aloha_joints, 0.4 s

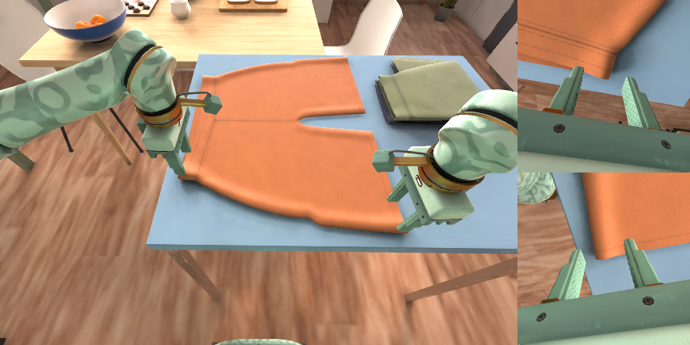R joints 100 66 -99 135 -131 99 -52, 384 -257 66, 2 0 -100, 100 3 2, 47. L joints 83 37 -74 106 -147 120 -69, 504 159 69, 3 0 -100, -100 5 -3, 47. Torso joints 231. Base. Head 0 55. Camera 186 0 473, 57 0 -82, 0 -100 0
[1.448, 0.649, -1.288, 1.846, -2.557, 2.090, -1.197, 0.43, 1.742, 1.151, -1.725, 2.356, -2.282, 1.723, -0.907, 0.43, 0.231, 0.000, 0.000, 0.000, 0.000, 0.961]

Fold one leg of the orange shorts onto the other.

[1.458, 0.640, -1.317, 1.819, -2.536, 2.052, -1.145, 0.43, 1.722, 1.161, -1.730, 2.354, -2.302, 1.709, -0.873, 0.43, 0.231, 0.000, 0.000, 0.000, -0.001, 0.960]
